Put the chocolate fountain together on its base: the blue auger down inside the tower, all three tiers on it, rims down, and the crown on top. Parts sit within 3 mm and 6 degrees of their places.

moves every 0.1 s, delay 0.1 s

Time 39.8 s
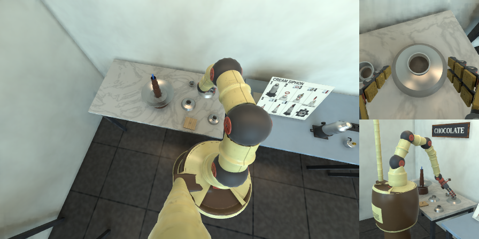C569 R558747419529579554589499453116e541601330

R501500501
hold
hold
hold
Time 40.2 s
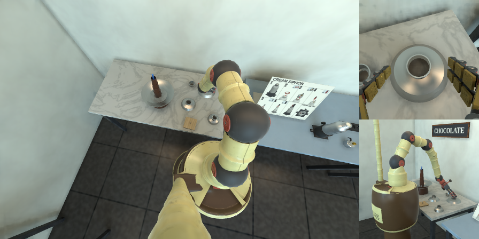C569 R559749421530578555589499454116e542603331

hold
R502503502500500501460
R503508505499500502460
R504508506499500501460
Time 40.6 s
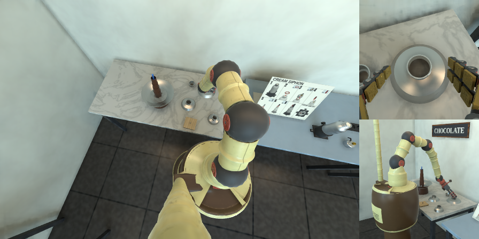C569 R560750422529579555589500454116e542604332

R504505504
R502502501
R501499499501500500460
R501498499501500500460
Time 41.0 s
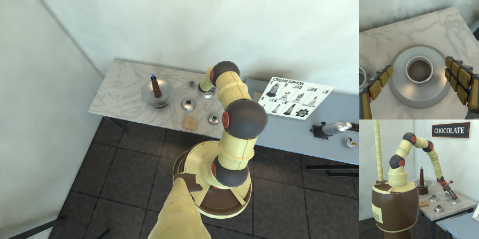C569 R560753423529579554589500454104e543607334

R501498499500500501460
R501498499500500501460
R501498499500500500460
R501499499500500500460
